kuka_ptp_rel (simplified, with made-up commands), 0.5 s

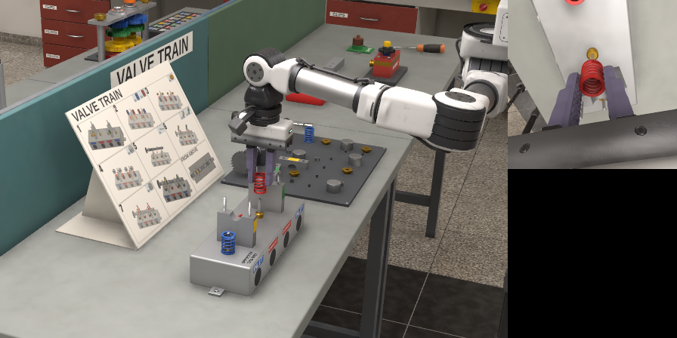R joints -91 93 84 104 -95 -95 79, 627 312 1007, 0 -1 -100, 100 -3 1, 25. Torso joints 690. Base. Camera 146 1753 1671, 30 -87 -39, -94 -34 3

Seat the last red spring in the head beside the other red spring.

PTP_REL {A1 -0.15, A2 -1.93, A3 1.76, A4 0.46, A5 2.28, A6 1.27, A7 -0.05}
GRIP(0.5)
